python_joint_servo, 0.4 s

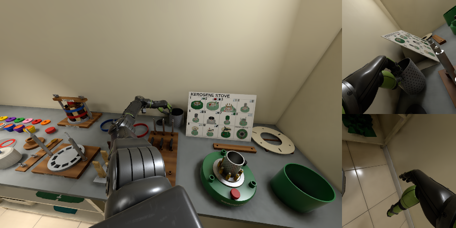R joints -24 13 -1 74 1 -19 0, 224 -324 511, -10 -20 -97, 99 7 -12, 96, tips 15 -12 123, 21 106 124, 4 106 125, -13 107 122, -28 104 102. L joints -21 64 49 44 125 -77 -86, 316 716 965, 54 -14 -83, -81 21 -55, 0, tips 15 -41 124, 24 -55 125, 6 -55 125, -10 -41 57, -21 -41 52. Torso joints 451. Base. Head 66 35. Camera 55 84 1437, 33 75 -57, 92 -40 0
right.servo_j([-0.425, 0.227, -0.013, 1.291, 0.013, -0.330, 0.002])
right.gripper.move(0.096)
right.move_thumb(0.015, -0.012, 0.123)
right.move_index(0.021, 0.106, 0.124)
right.move_middle(0.004, 0.106, 0.125)
right.move_ring(-0.013, 0.107, 0.122)
right.move_little(-0.028, 0.104, 0.102)
left.servo_j([-0.363, 1.118, 0.863, 0.760, 2.182, -1.339, -1.505])
left.gripper.move(0.000)
left.move_thumb(0.015, -0.041, 0.124)
left.move_index(0.024, -0.055, 0.125)
left.move_middle(0.006, -0.055, 0.125)
left.move_ring(-0.010, -0.041, 0.057)
left.move_little(-0.021, -0.041, 0.052)
torso.move(0.451)
base.move(0.000, 0.000, 0.000)
head.move(1.157, 0.610)

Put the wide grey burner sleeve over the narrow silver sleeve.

left.servo_j([-0.527, 1.174, 1.137, 0.884, 2.122, -1.391, -1.306])
left.move_thumb(0.018, -0.061, 0.115)
left.move_index(0.022, -0.045, 0.121)
left.move_middle(0.005, -0.045, 0.120)
left.move_ring(-0.011, -0.042, 0.056)
